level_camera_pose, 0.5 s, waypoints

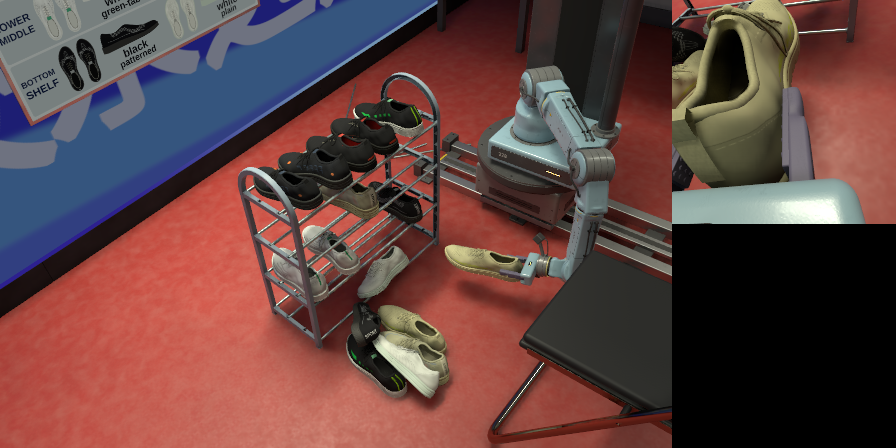R 394 1428 1347, -87 13 48, 48 0 88, 56. Base. Camera 1593, -7 67 74, 99 10 0
R599857587413513548548500588056 B500500500

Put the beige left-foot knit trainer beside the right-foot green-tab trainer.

R558837576423514562563500578048
